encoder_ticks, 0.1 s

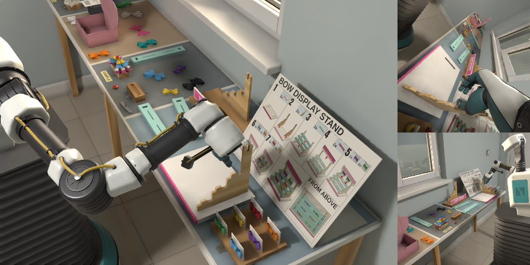R joints 27 81 90 114 -80 -85, 481 -503 917, 39 -6 -92, 19 98 1, 18, tips 15 30 124, 24 63 125, 6 63 125, -10 40 66, -21 40 59. Torso joints 208. Base. Camera -67 -1168 1735, 44 63 -64, 82 -57 0
2359,2970,3069,3347,1143,1083,18,15,30,124,24,63,125,6,63,125,-10,40,66,-21,40,59,208,0,0,2048

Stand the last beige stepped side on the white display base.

2377,2917,3164,3227,1203,1267,18,15,31,124,24,63,125,7,64,125,-10,40,66,-21,40,59,207,0,0,2048
